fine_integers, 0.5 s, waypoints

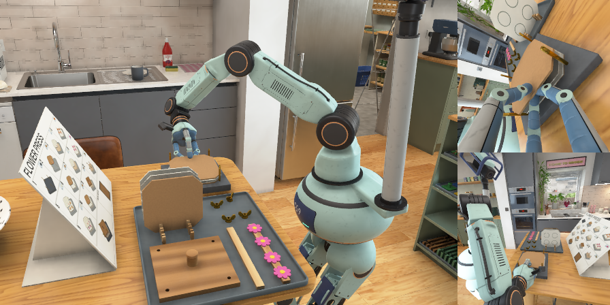R 425 -168 1002, 0 92 -40, 1 -40 -92, 2, tips 0 -11 147, 6 5 146, -6 5 146. Base. Camera 654 996 1545, -28 -87 -40, -96 29 2
42483,-16796,100161,-19805,-71,-71,177,0,-1098,14670,619,487,14613,-628,462,14641,0,0,0

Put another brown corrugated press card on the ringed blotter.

42560,-17507,99932,-19850,-61,-74,2048,0,-1750,14648,1689,989,14717,-1677,946,14737,-23,-5,2
